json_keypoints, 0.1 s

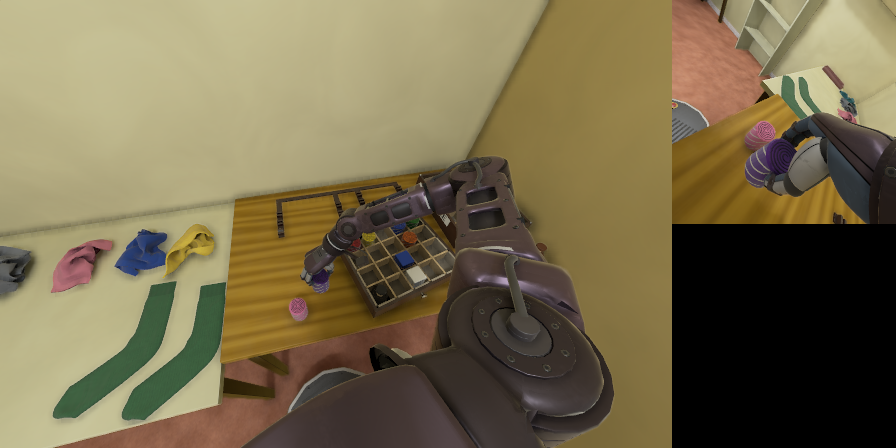R 377 -147 960, 0 0 -100, 13 99 0, 37, tips 13 14 104, 20 64 105, 5 63 105, -8 34 54, -18 33 49. Base. Camera 116 -43 1546, 53 -32 -78, -52 -85 0
{"arm": {"points": [377.5, -146.5, 1079.6, 373.5, -175.1, 959.6, 380.7, -118.1, 959.6], "thumb": [12.6, 13.6, 104.4], "index": [19.6, 64.2, 105.1], "middle": [5.1, 63.0, 105.2], "ring": [-8.2, 33.8, 54.3], "little": [-17.7, 33.0, 49.3]}, "base": [0.0, 0.0, 0.000]}

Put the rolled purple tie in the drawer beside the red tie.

{"arm": {"points": [397.2, -163.6, 1079.3, 383.6, -188.0, 959.4, 409.7, -138.9, 959.3], "thumb": [12.7, 14.8, 104.3], "index": [19.5, 63.4, 105.0], "middle": [5.1, 61.9, 105.0], "ring": [-8.3, 33.6, 53.5], "little": [-17.5, 33.0, 49.5]}}
